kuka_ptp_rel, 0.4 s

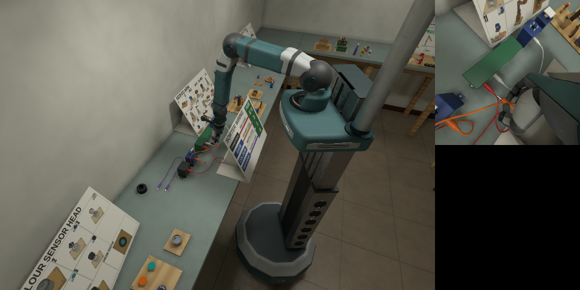R joints 36 78 97 1 75, 428 -224 79, 26 53 -81, -26 -77 -59, 0, tips 18 36 105, 19 55 108, 7 45 63. Torso joints 943. Base. Camera 430 766 1043, -2 -72 -70, -100 3 0

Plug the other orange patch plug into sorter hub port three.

PTP_REL {A1 3.91, A2 1.56, A3 -2.13, A4 0.26, A5 -0.82}
